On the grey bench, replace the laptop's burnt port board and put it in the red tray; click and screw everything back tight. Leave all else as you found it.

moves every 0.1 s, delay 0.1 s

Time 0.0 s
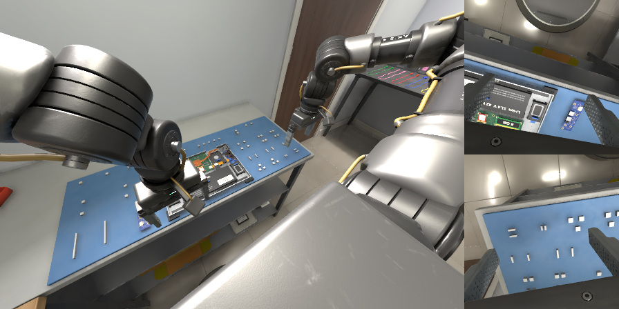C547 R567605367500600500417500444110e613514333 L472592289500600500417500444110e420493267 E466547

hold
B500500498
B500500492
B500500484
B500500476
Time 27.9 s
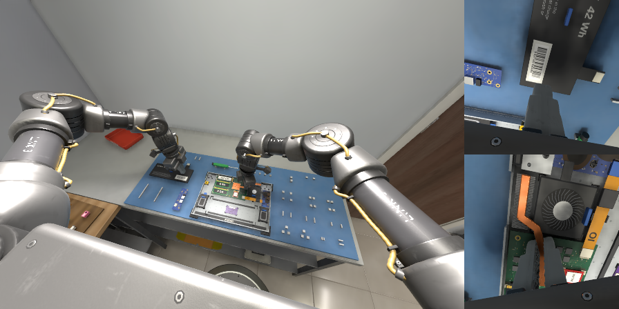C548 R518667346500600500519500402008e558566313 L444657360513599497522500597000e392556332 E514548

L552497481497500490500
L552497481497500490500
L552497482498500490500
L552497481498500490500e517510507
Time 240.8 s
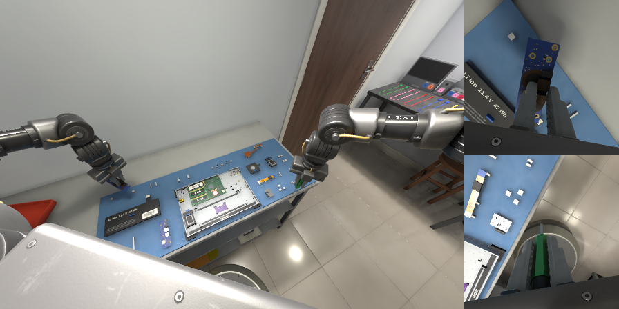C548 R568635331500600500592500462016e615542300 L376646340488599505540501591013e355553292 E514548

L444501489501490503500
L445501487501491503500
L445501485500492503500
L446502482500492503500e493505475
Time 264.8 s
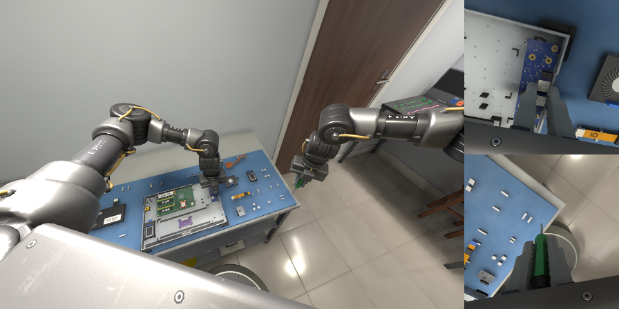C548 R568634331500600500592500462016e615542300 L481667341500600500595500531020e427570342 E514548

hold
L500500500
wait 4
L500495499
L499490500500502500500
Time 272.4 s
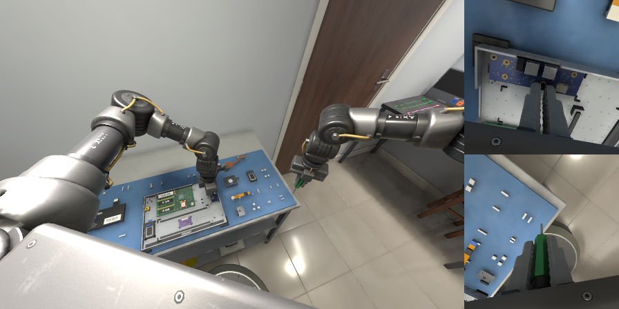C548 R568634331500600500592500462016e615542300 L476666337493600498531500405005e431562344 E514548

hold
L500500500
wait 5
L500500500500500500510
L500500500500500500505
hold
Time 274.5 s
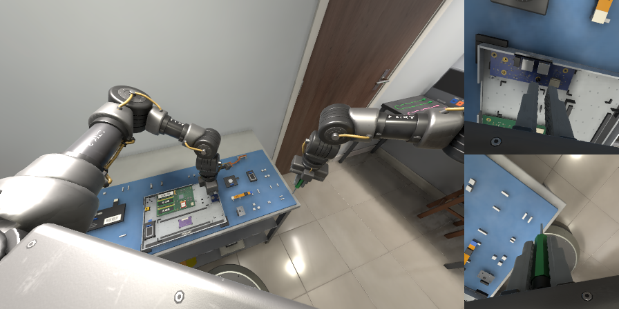C548 R568634331500600500592500462016e615542300 L478660336495600499531500405010e431558344 E514548

L544499472503500491500
L545499472503500491500
L544499472503500491500
L541500473502500492500e532509497
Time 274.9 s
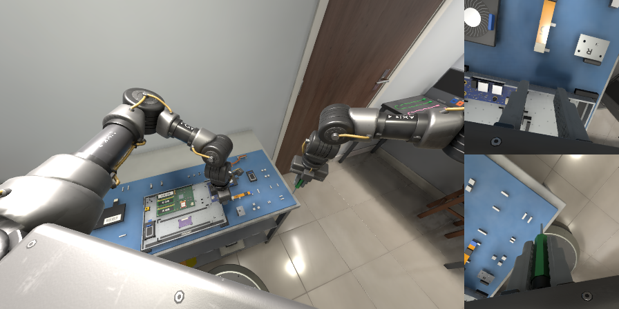C548 R568634331500600500592500462016e615542300 L495659325506600502531500405032e441561344 E514548

L532504479502500493500e524510497
L521510486501500495500e516513496
L511513493
L503511498
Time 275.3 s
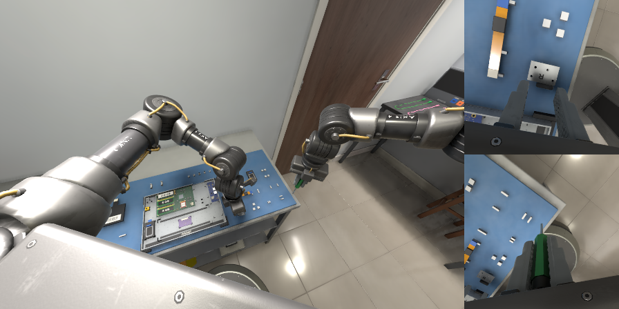C548 R568634331500600500592500462016e614542300 L509660316516599505531500405032e451566343 E514548

L499507500
hold
L500500500
hold
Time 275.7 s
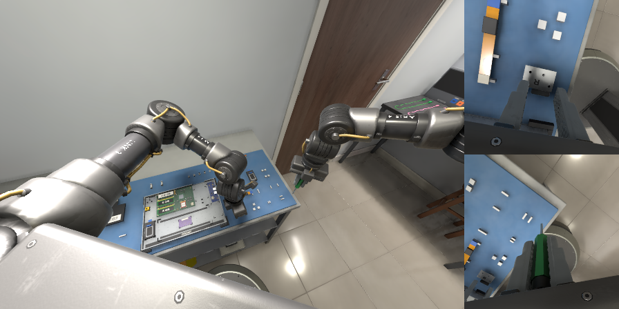C548 R568634331500600500592500462016e615542300 L510664316516599505531500405032e452569343 E514548

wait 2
L500503500
L500506499501501500500
L500508499
L499507499
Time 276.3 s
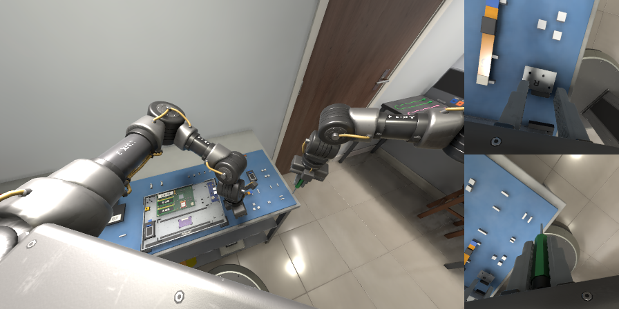C548 R568634331500600500592500462016e615542300 L510665316516598505531500405032e452570342 E514548

L499505500
L500503500
hold
hold
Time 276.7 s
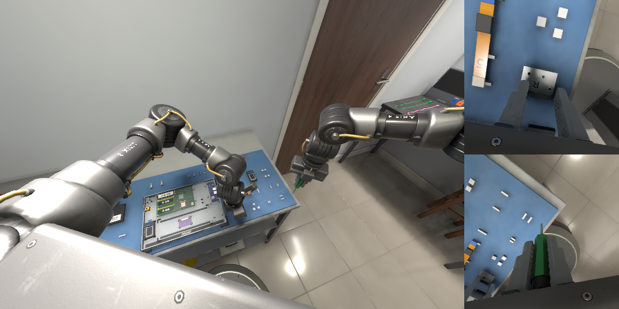C548 R568634331500600500592500462016e615542300 L510667315516598506530500405032e452572342 E514548

L500500500500500500468
hold
hold
hold
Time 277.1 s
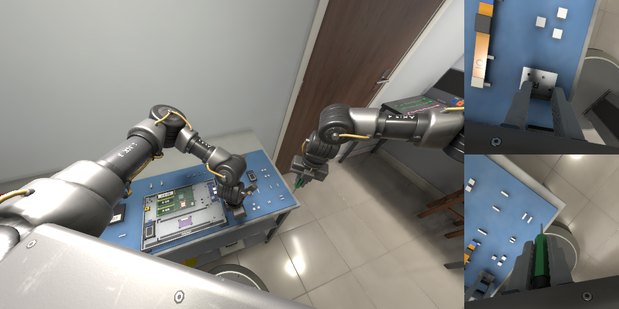C548 R568634331500600500592500462016e615542300 L510667315516598506530500405025e452572342 E514548

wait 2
L500497500
L500493500
L500489500
L499486500
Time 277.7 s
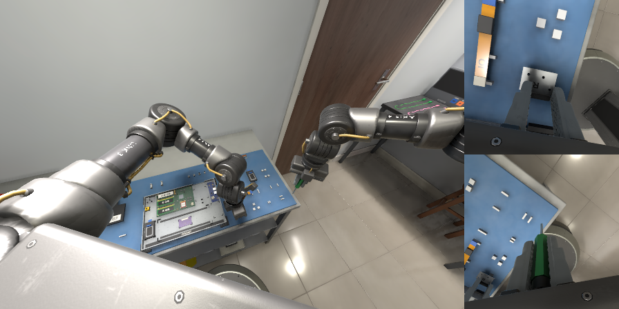C548 R568634331500600500592500462016e615542300 L510665316516598506530500405024e452571342 E514548

L498482502500502500500
L495480505500505500500
L488485512500514500500
L481493518500523500500
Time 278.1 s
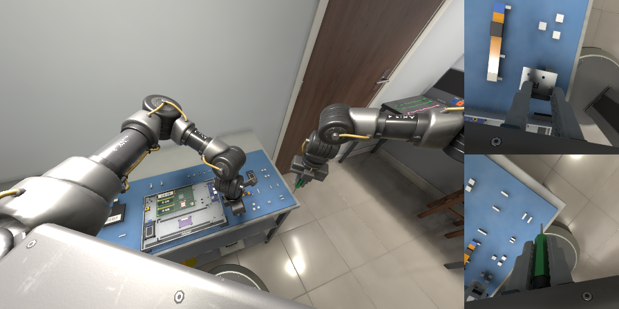C548 R568634331500600500592500462016e614542300 L508658317517598505525501403024e450565343 E514548

L477498522500528500500
L475500524500530500500e465490501
L476500525499530500500e469489500
L476500525500530500500e473490499
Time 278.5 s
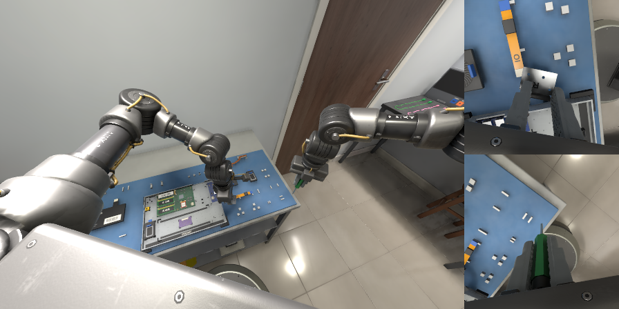C548 R568635331500600500592500462016e615542300 L499657326517598498485501401024e437561344 E514548

L476500524500530500500e478489499
L474499524500531500500
L474499524500530500500
L474499525500530500500
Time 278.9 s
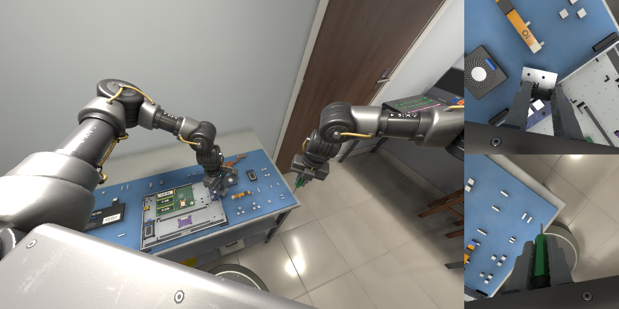C548 R568633331500600500592500462016e615541300 L487656338514598490440500420024e425554344 E514548

L475500524500530500500
L475500524500530500500
L476500524500529500500
L478501522501526500500
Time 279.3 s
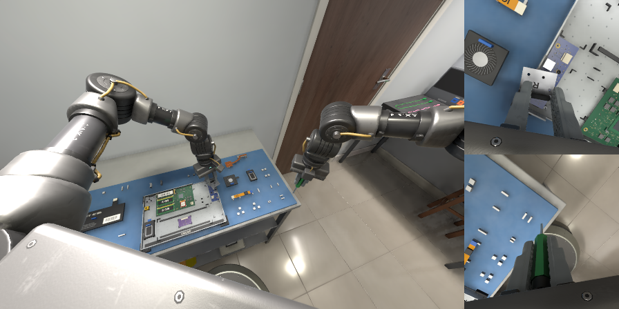C548 R568633331500600500592500462016e615541300 L478656347510598485415500448024e423551343 E514548

L485506514501518500500
L492511508500510501500
L497513503500504501500e508506502
L499511501e506504501
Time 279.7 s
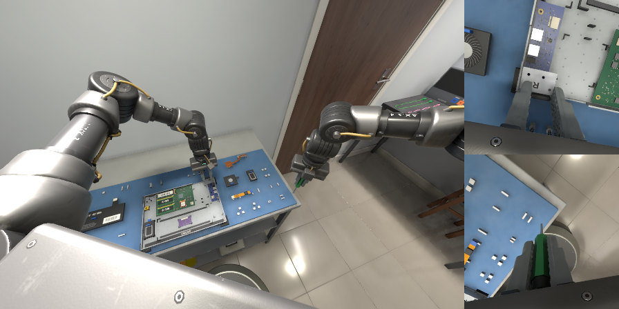C548 R568633331500600500592500462016e615541300 L472659352505598483405500468024e424550343 E514548

L500507500e504501501
hold
hold
hold
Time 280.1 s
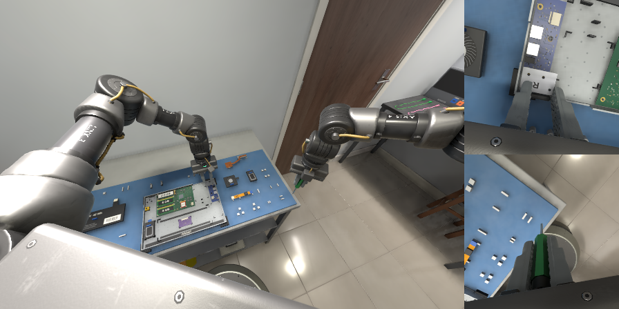C548 R568634331500600500592500462016e615542300 L472663352505599484405500469024e426552344 E514548

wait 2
L500501499
L500503499500501499500
L500504500
L500504500e503500501
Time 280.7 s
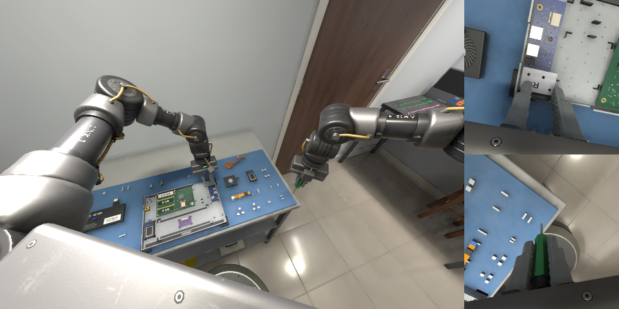C548 R568634331500600500592500462016e615542300 L472663352506598484405501469024e426553344 E514548

L500503500e505497502
L501502500e504498501
L501502500e502501501
L500502499e500502500
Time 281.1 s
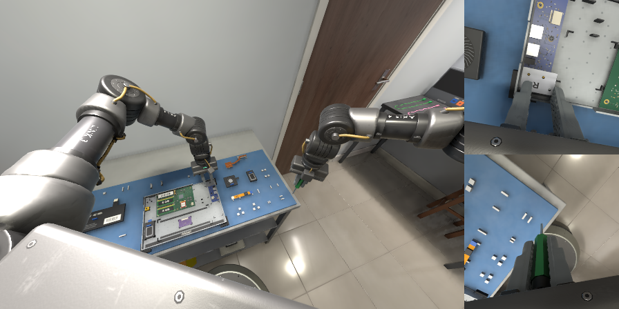C548 R568634331500600500592500462016e615542300 L472665352506598484405501469024e427553344 E514548

L500503500
hold
L500502500
L500502499
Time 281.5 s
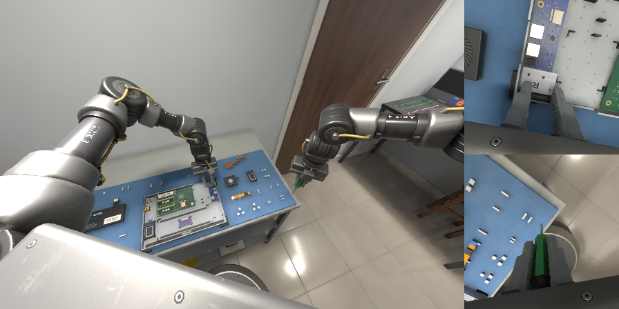C548 R568634331500600500592500462016e615542300 L472666352506598484405501469024e428554344 E514548

hold
L500500500
hold
hold
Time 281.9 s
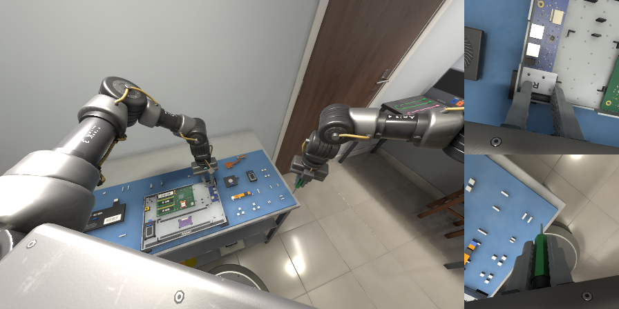C548 R568634331500600500592500462016e615542300 L472666353506598484405501469024e428554344 E514548

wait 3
L500500500500500500510
L500500499500500500507
hold
hold
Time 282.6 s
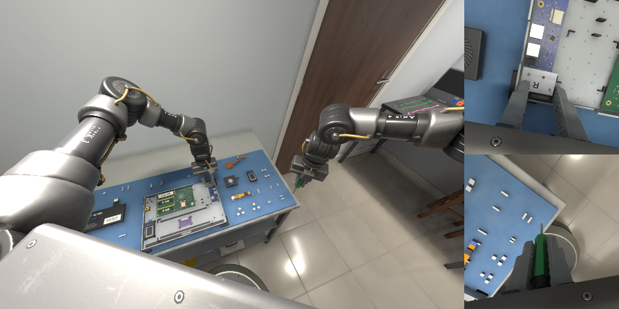C548 R568634331500600500592500462016e615542300 L472666352506598484405501469034e428554344 E514548

hold
hold
L500494500
L499489501501499501500
L498487504501490502500
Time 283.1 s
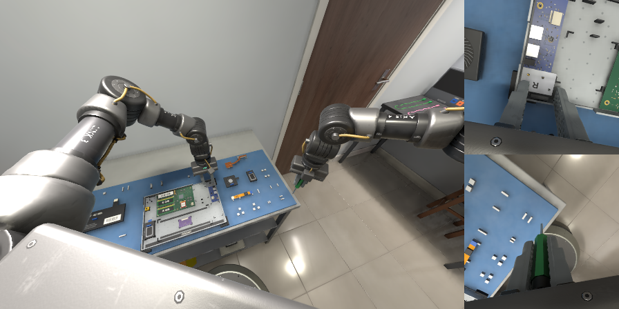C548 R568634331500600500592500462016e615542300 L472664352506598484405501469031e427553344 E514548

L497489506501478503478
L496494509501468504500
L494498512501461506500
L493500513502458506500
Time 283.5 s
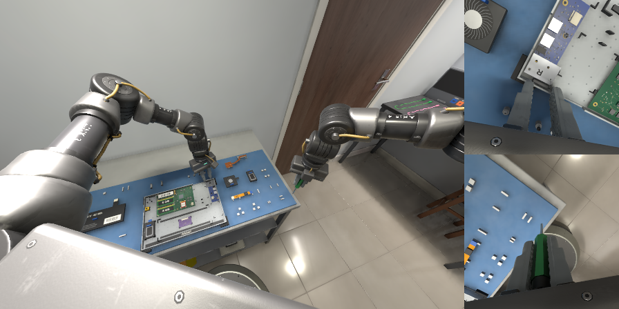C548 R568634331500600500592500462016e615542300 L470661356506599488426496433009e424552343 E514548

L494500514502457506500
L494500513502457506500
L493500513502457506500
L493499513502457506500
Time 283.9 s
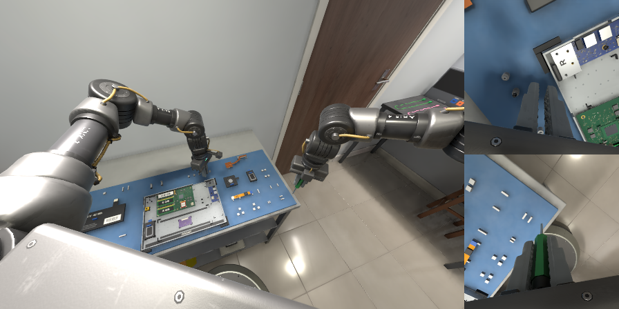C548 R568634331500600500592500462016e615542300 L468661361503600493472494404009e422555343 E514548

L493499512502457507500
L493500512502458507500
L494500512502460506500
L495502509502467505500e506503500
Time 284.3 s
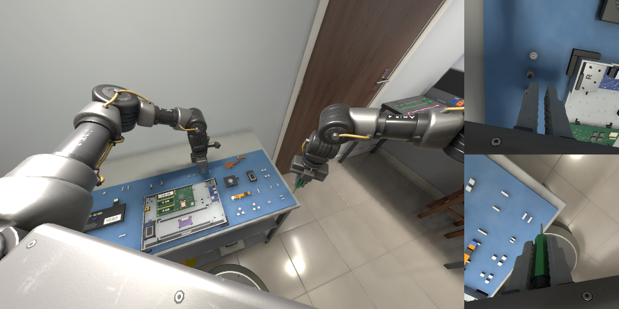C548 R568634331500600500592500462016e615542300 L465661366497600496533497406009e422558343 E514548

L496505506501476503500
L498509504501487502500
L499512501
L500508500
